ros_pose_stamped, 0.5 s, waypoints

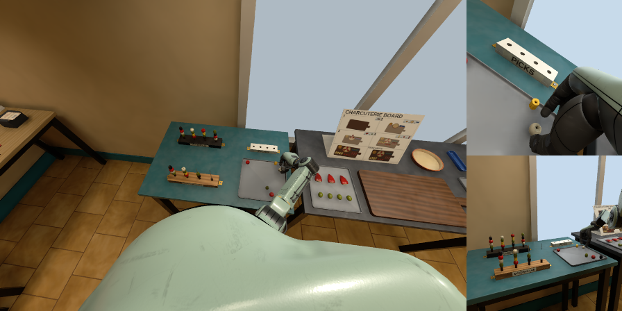R 475 -473 49, 5 13 -99, 93 -37 0, 19, tips 19 30 149, 20 83 150, 8 52 89, -14 48 79. Base. Camera 97 -25 927, 53 -19 -83, -34 -94 0
pose: {position: {x: 0.4754, y: -0.4734, z: 0.0493}, orientation: {x: -0.825, y: -0.561, z: -0.057, w: 0.038}}
gripper: {position: 0.0189}
thumb: {thumb_x: 0.0191, thumb_y: 0.0296, thumb_z: 0.1486}
index: {index_x: 0.0200, index_y: 0.0830, index_z: 0.1504}
middle: {middle_x: 0.0079, middle_y: 0.0523, middle_z: 0.0893}
ring: {ring_x: -0.0137, ring_y: 0.0482, ring_z: 0.0795}
base: {forward: 0.0000, left: 0.0000, turn_left: 0.000}

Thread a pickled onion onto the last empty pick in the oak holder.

pose: {position: {x: 0.4781, y: -0.4742, z: 0.0263}, orientation: {x: -0.824, y: -0.562, z: -0.058, w: 0.039}}
thumb: {thumb_x: 0.0194, thumb_y: 0.0302, thumb_z: 0.1486}
index: {index_x: 0.0199, index_y: 0.0823, index_z: 0.1503}
middle: {middle_x: 0.0078, middle_y: 0.0524, middle_z: 0.0896}
ring: {ring_x: -0.0137, ring_y: 0.0489, ring_z: 0.0787}
